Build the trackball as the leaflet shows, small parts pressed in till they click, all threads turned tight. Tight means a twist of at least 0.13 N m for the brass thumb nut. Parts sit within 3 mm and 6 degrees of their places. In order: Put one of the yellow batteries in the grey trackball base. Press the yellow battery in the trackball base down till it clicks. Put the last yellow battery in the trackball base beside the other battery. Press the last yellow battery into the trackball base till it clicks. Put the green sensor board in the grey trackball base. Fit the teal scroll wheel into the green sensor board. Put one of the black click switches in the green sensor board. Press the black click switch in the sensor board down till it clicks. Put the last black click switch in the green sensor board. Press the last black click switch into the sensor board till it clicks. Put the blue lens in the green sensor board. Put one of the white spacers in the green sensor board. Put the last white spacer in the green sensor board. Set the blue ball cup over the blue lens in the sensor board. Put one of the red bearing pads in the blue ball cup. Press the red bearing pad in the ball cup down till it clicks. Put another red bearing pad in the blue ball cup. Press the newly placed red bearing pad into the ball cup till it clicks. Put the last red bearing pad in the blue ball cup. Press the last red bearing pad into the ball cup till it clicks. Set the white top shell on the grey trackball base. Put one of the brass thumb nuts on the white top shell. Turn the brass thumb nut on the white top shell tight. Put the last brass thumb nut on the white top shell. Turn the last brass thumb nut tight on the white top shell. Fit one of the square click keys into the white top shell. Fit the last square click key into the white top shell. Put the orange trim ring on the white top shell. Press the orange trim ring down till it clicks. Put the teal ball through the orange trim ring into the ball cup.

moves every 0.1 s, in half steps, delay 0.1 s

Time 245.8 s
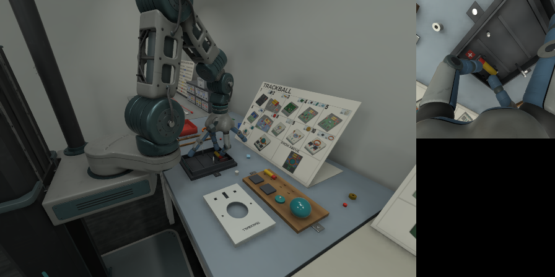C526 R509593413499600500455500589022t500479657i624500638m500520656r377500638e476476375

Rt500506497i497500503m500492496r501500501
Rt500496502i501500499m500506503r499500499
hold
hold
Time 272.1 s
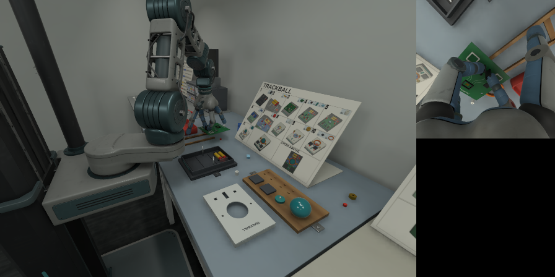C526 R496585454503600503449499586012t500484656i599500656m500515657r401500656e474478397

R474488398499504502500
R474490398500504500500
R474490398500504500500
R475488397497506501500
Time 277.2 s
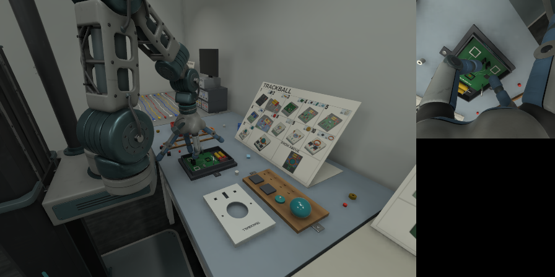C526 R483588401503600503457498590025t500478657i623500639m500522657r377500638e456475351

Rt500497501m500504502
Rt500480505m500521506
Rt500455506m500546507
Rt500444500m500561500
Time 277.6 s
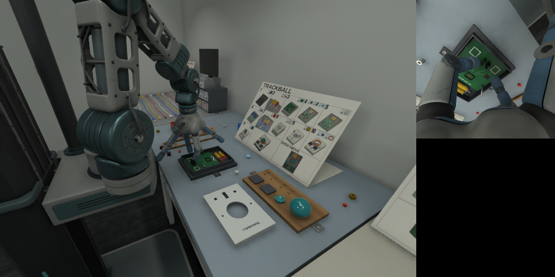C526 R483588401503600503457498590050t500465662i624500639m500533661r376500638e456475351

Rt500451494m500552494
hold
hold
hold
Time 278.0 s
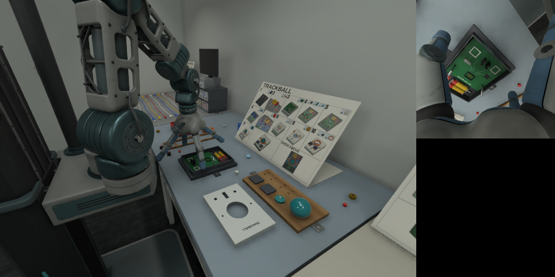C526 R483588401503600503457498590161t500408658i624500639m500591658r376500638e456475351

hold
R500494500t500512500m500488500
R503490499
R504488497500502500500t500511500m500489500
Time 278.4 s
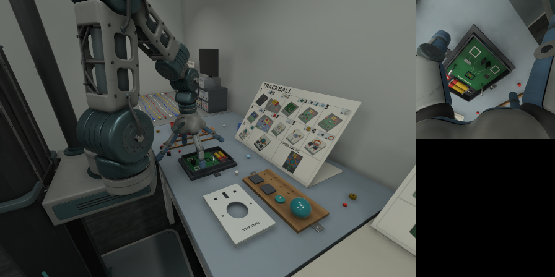C526 R483587401503600503457498590154t500414658i624500639m500587658r376500638e456475351

R506486497500504500500t500510499m500490499
R510488494500512500500t500511500m500489500
R511494492499520502500t500511500m500489500
R513500489499524502500t500512500m500489500
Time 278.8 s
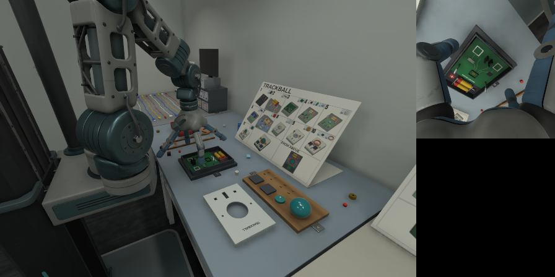C526 R485585400503600503463498593127t500428658i624500639m500573658r376500638e455474349

R518502487499528502500t500511500m500489500
R522504484499532502500t500511500m500489500
R523504483499534502500t500512500m500489500
R525504482499536502500t500512500m500489500
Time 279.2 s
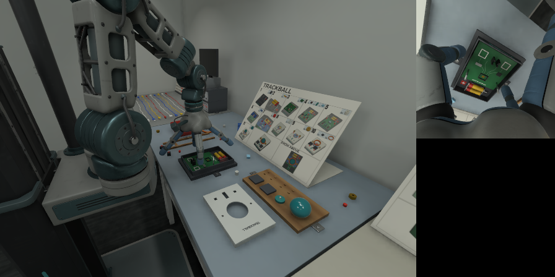C526 R489586397502600502484499599100t500442658i624500639m500561658r376500638e456475349

R525504482499538502500t500512496m500488500
R526506480499540502500t500512484m500488495
R526506480499540502500t500512478m500488486
R528504481499538502500t500512476m500489480
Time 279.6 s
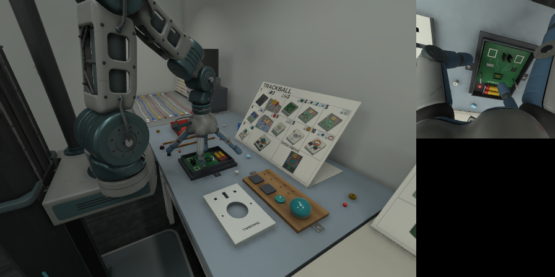C526 R494587393501600501513499599068t500459648i624500639m500546655r376500638e457475350

R528504481500538500500t500511485m500487475
R526506480500538500500t500509492m500489481
R526506480499538502500t500502498m500490489
R526504480499540502500t500503498m500501500
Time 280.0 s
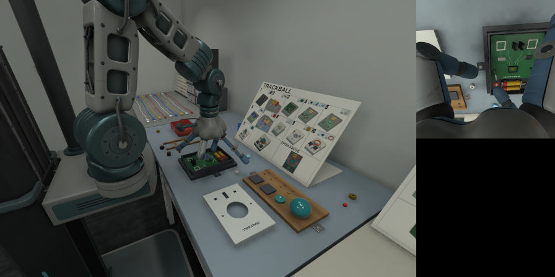C526 R500588388500600501541500591040t500472628i624500639m500531630r376500638e460476350

R526504480502540501500t500507495i498500502m500493493r505500504
R526504480502538501500t500502499i500500499m500496497r500500501e506510497
R526506480501538503500t500503497i498500502m500490493r504500504
R526506480500540500500t500498501i501500499m500500502r498500498
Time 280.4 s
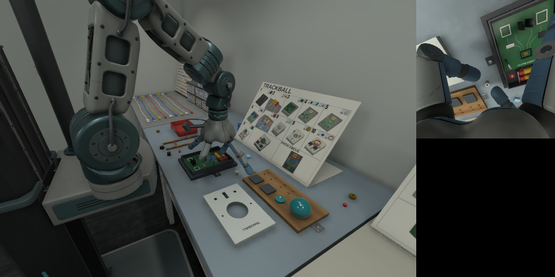C526 R506589384498600501566500575031t500476626i623500639m500525625r378500640e462477350

R528504481500540500500
R526504480502538501500
R526504480502538501500t500499501
R525506482502538501500
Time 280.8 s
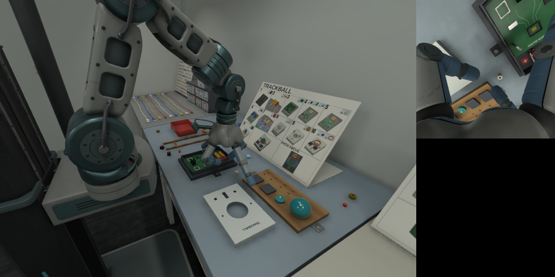C526 R512590380498600502585500553032t500474627i623500639m500526627r377500639e465479349

R525506482502534501500
R527504478500526500500
R531504476500516500500
R533506477501510498500
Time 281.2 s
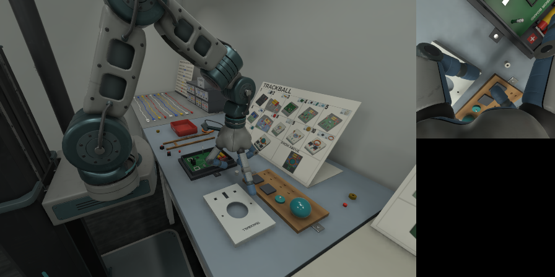C526 R517591376498600504595501532033t500474627i624500639m500526627r376500639e468480348

R534508475501506498500
R535506473500506500500
R536506474500506500500
R536506474500506500500
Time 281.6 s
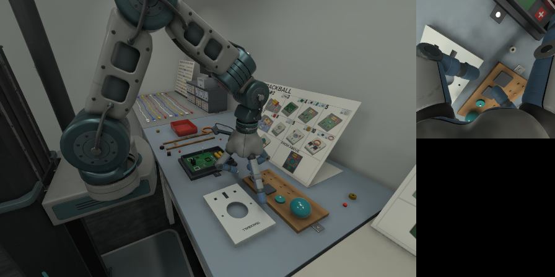C526 R525592370498600504596501527033t500474627i624500639m500526627r376500639e473482347

R536506474500506500500
R535508473500506500500
R535508473499506497500
R536506474499506497500
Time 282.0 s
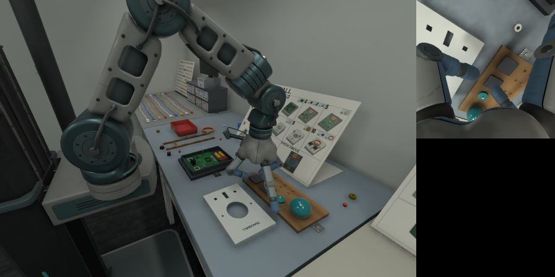C526 R533594365498600505597501523033t500474627i624500639m500526627r376500639e479484346

R536506474500506500500
R536506474500506500500
R535506473e519518490
R534506475500504500500
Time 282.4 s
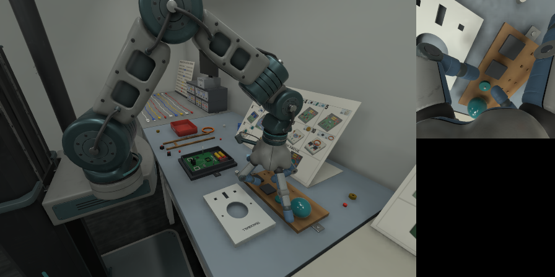C526 R541595359498600505598501519033t500474627i624500639m500526627r376500639e484487345

R533508477500506500500
R529510479500506500500
R523510483499506497500
R516512486
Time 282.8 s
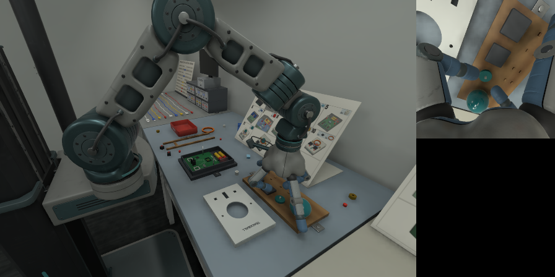C526 R547597354498600505599501515033t500474627i624500639m500526627r376500639e489491343

R511516492
R505516498500500500500
R503512499
hold
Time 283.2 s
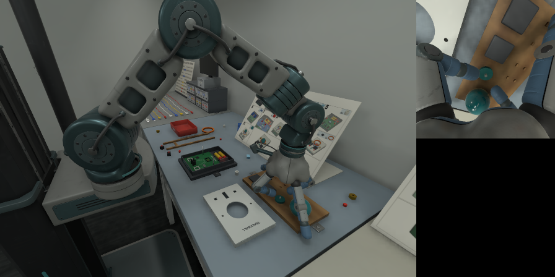C526 R549600353499600505599501514033t500474627i624500639m500526627r376500639e492493342

hold
hold
R499510502
R498518504
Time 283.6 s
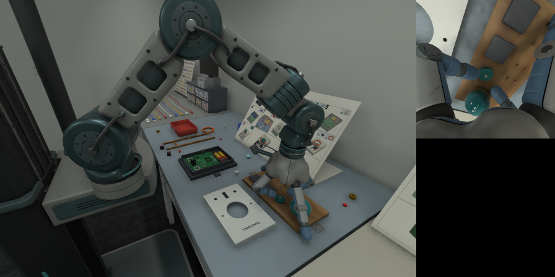C526 R549601353499600505599500514033t500474627i624500639m500526627r376500639e492493342

R499522502
R499518502
R500512500
Ri501500499
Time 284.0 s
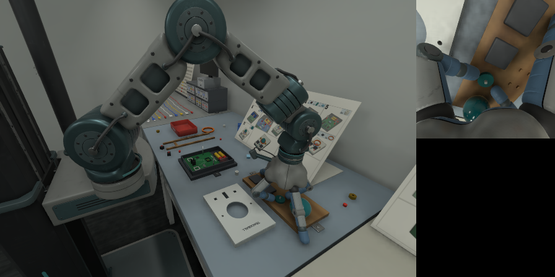C526 R549605353499600505599500514033t500474627i624500638m500526627r376500639e494495343

Ri501500498
hold
Rt500505500i499500501m500495500
hold
Rt500505500m500495500
Rt500505500i499500501m500495500
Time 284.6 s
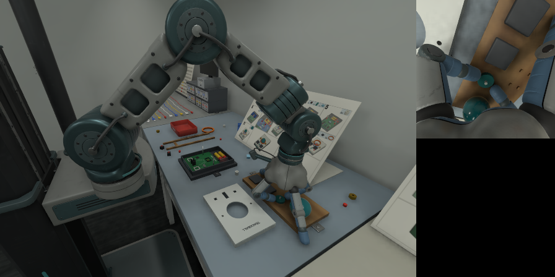C526 R549605353499600505599500514026t500478628i625500637m500523627r376500638e494495343

R500500500500500500500t500505500m500495500
Rt500500499m500499500
Rt500500498i498500502m500499498r501500501
Ri495500505m500499498r505500504
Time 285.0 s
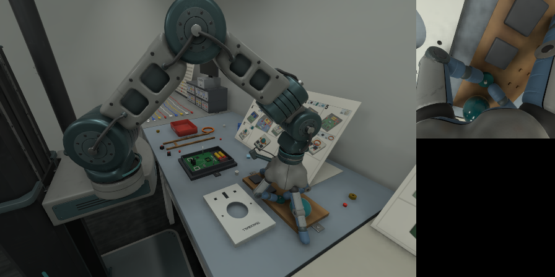C526 R549605353499600505599500514019t500482628i624500638m500519628r376500638e494495343

Rt500502500i493500506m500498499r506500506
Ri493500506r507500506
Rt500501500i493500506
R500504500t500501499i493500505m500497498r507500505
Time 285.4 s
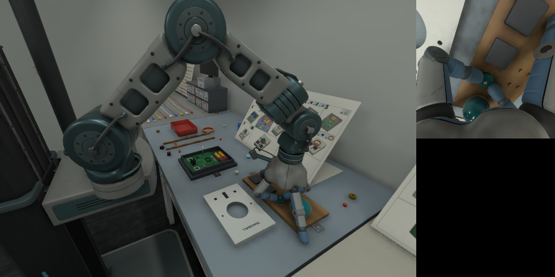C526 R549605353499600505599500514018t500482627i621500641m500519627r378500640e494495343

Ri493500505r507500505
Rt500502499r507500505
R500502500i493500505r507500505
R500498500
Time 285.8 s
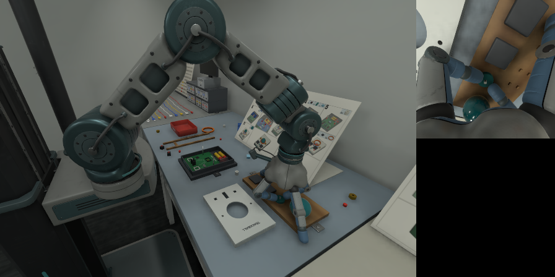C526 R549605353499600505599500514018t500482627i620500642m500519627r380500642e494494343

R500494500
R500492500i494500505r506500504
R500490500
R500490500t500502498i494500504r504500503
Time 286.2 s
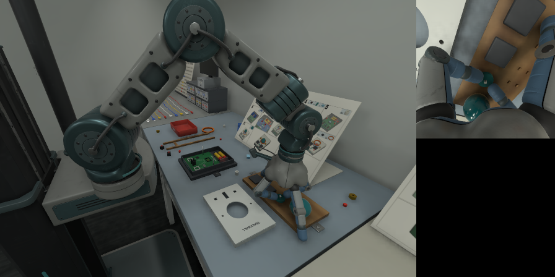C526 R549603353499600505599500514018t500482627i615500646m500519627r386500645e493494343

hold
hold
Ri497500502r504500503
hold
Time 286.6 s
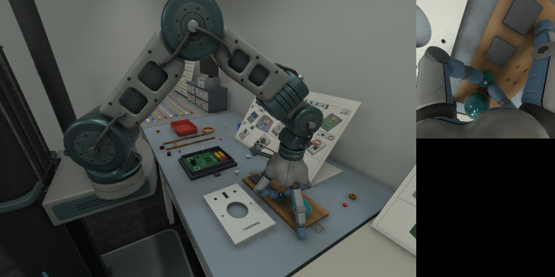C526 R549602353499600505599500514018t500482627i609500650m500519627r389500648e493493342

R499496502
R493484505500498500500
R484474514500496500500t500501499i501500499m500498499
R459476530500490500500i502500498r501500501
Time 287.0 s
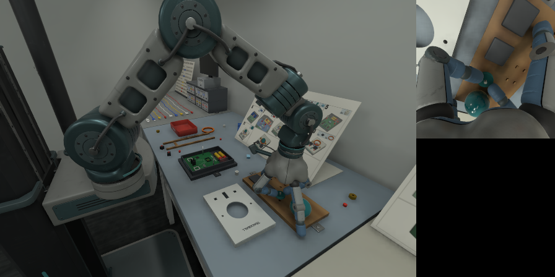C526 R548600354499600505599500515018t500482627i607500651m500519627r390500649e492492343

R436484548499484502500i503500498
R420488557499480502500r499500499
R416490560499480502500t500502499e443474518
R415490562499480502500i499500501m500497498e448482518
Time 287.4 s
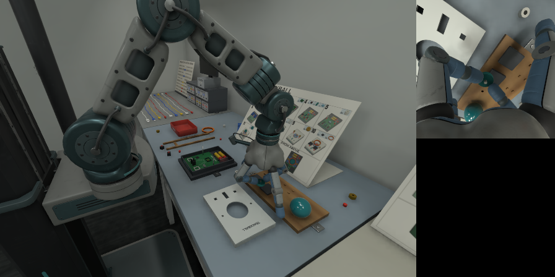C526 R534596364498600504596500527018t500482627i610500649m500519628r391500650e483486346

R415490563501480503500r501500501
R415490563501482503500i498500502r502500501
R415490562499486502500i498500501
R415490562499492502500
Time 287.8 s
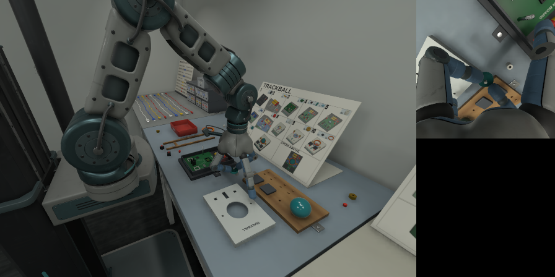C526 R516594377498600503592501540018t500482627i609500650m500519628r392500650e471481349

R415490563501496503500
R415490563
R415490562501498503500
R418492561499496502500
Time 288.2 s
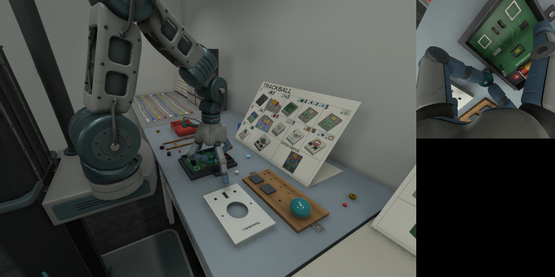C526 R497592390497600503591501542018t500482627i607500651m500519628r393500650e462478352

R425496556
R448508538502498501500e488504514
R472520519
R489518508
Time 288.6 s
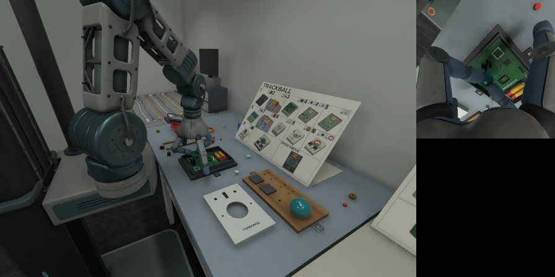C526 R483593400497600503590501544018t500482627i607500651m500519628r393500650e458477354

hold
hold
hold
hold
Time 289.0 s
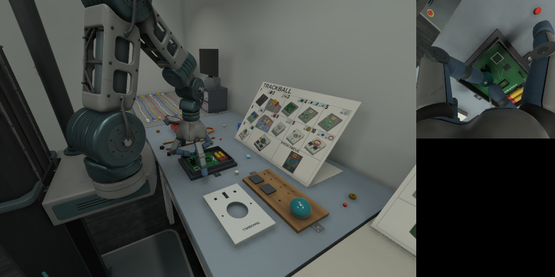C526 R483594401497600503590501544018t500482627i607500651m500519628r393500650e458477356

hold
R500508500496500498500
R502516501492500494500
R502518501
R500516500
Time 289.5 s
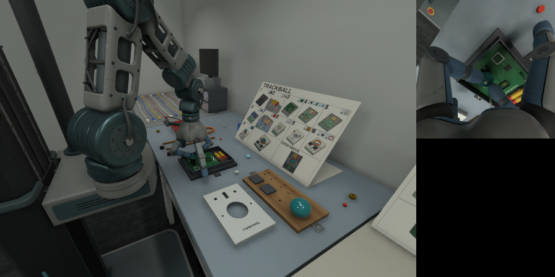C526 R483596401499600501590501544018t500482627i607500651m500519628r393500650e459478358

R498510499
hold
hold
hold
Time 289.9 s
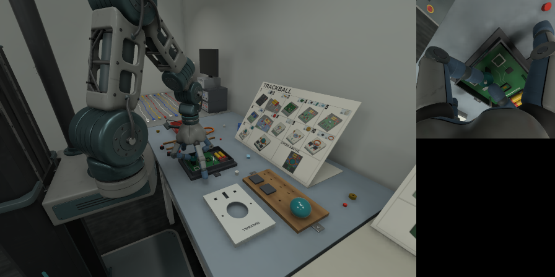C526 R483598401500600500590500544018t500482627i607500651m500519628r393500650e460478360

Rt500501499m500498498
Rm500499500
Rt500499500m500501500
Rt500496500m500504500
Rt500494500m500506500
Rt500491500i508500495m500509500r492500495
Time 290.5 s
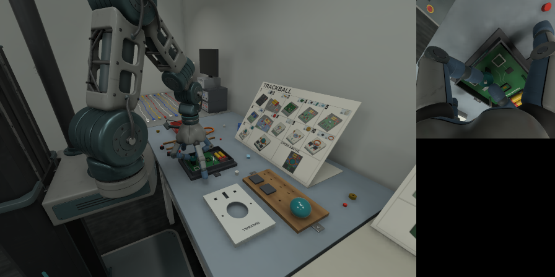C526 R483598401500600500590500544021t500481627i607500651m500520628r393500650e460478360

Ri511500492r488500492
Ri512500491m500504500r487500491
Ri510500492r491500493
Rr494500495
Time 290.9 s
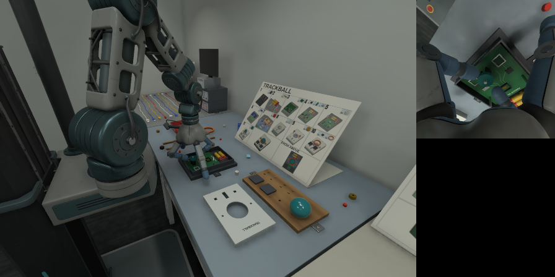C526 R483598401500600500590500544038t500472627i617500644m500528628r382500644e460478360

R500498500i504500497
R500486500i502500498r498500498
R500470500i501500499
R502456501
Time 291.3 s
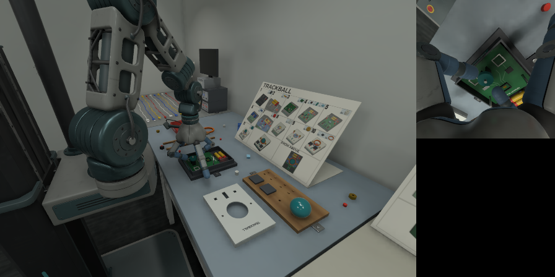C526 R483597401500600500590500544038t500472627i623500639m500529628r377500639e459478359

R500450500
R500454500
R500464500
R502480501
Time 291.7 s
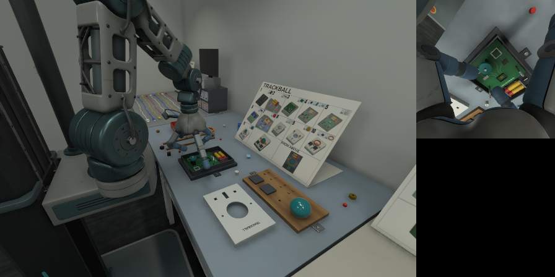C526 R483587401500600500590500544038t500472627i623500638m500529628r376500638e456476352

hold
R500500500
hold
Rt500503508i494500505m500494503r501500500
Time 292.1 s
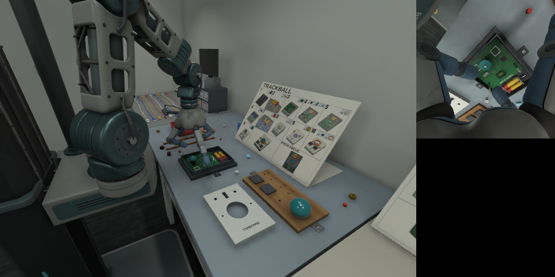C526 R483585401500600500590500544038t500472627i623500638m500529628r376500638e455475351

Rt500509507i483500513r511500509
Rt500509507i483500512m500494503r514500511
Rt500510506i482500511m500494503r517500512
Rt500508506i482500510m500493502r518500511
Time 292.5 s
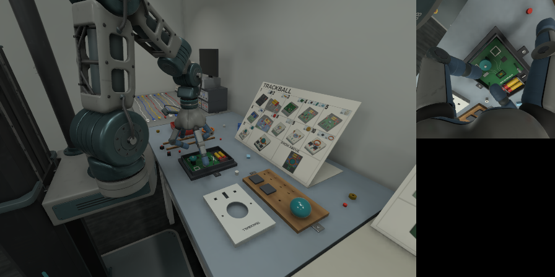C526 R483585401500600500590500544024t500480636i609500650m500523631r387500647e455475351

Rt500503507i481500509m500493502r518500510
Rt500497509i481500508m500493502r519500509
Rt500493510i480500506m500493502r519500508
Rt500491509i483500505m500495502r520500507
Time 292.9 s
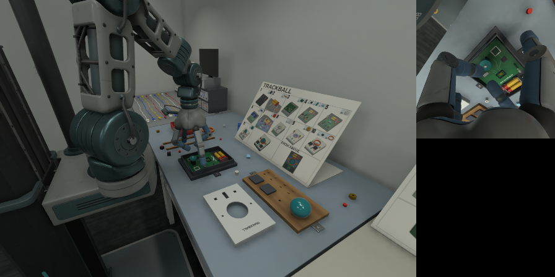C526 R483585401500600500590500544013t500482646i587500660m500515634r408500659e455475351

Rt500490509i486500503m500498504r520500505
Rt500491506i490500501m500501504r520500504
Ri493500500m500502505r521500503
Rt500498501i494500500m500503505r521500502
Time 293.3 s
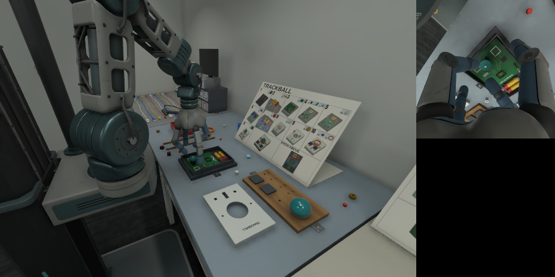C526 R483585401500600500590500544023t500471657i570500664m500512638r432500665e455475351

R500500500498500499500i493500500m500503505r521500500
R499500502489500494500i493500499m500504505r521500499
R497500505478500491500i494500499m500504505r520500498
R496500507471500487500i494500499m500504505r520500497
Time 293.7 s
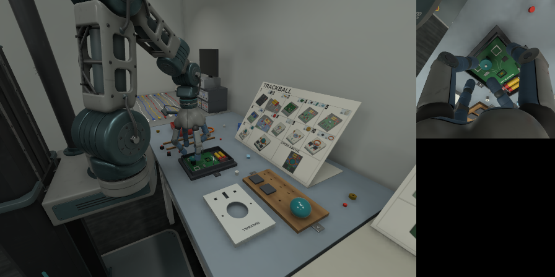C526 R483585401502600495590500544028t500470657i562500663m500516644r457500666e455475352

R496500507467500485500i493500499m500504505r520500495e530502563
R496500507464500483500i493500499m500504504r519500494
R498502508465500481500i494500498m500505504r519500493
R494502506465500481500i494500498m500505504r518500492
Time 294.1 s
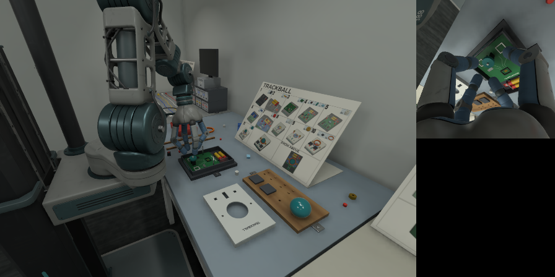C526 R483584402513595471590501544033t500470657i554500662m500521650r481500661e460476365

R497502505464500483500i495500498m500505504r518500491e508516597
R498502508465500484500i494500498m500504504r517500490
R496502507465498484500i494500498m500505504r516500489
R495502504468498483500i495500498m500504503r516500488
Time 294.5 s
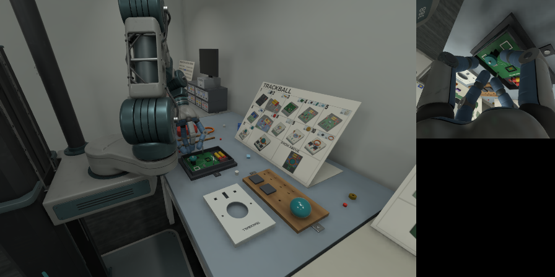C526 R482584402525582448590501544039t500470657i548500660m500527655r502500650e461480384

R498502504473500486500r514500488
R499502502484500492500i498500499r510500490
Rr506500492
R500500500r504500493
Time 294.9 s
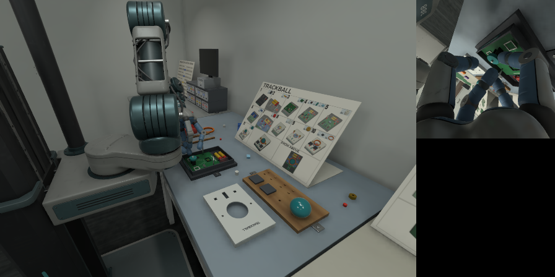C526 R482584402531570436590500544042t500470657i543500658m500530657r517500637e459485399

Rr503500494
Ri489500500r503500494
Ri493500502r502500494
Ri482500495r502500494
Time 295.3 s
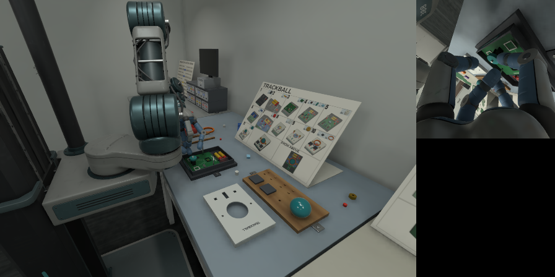C526 R482584403531571436590500544042t500470657i538500658m500530657r521500630e459485400

Ri482500494r502500494
Ri482500493r501500494
Ri483500492r501500494
Ri484500491r501500493
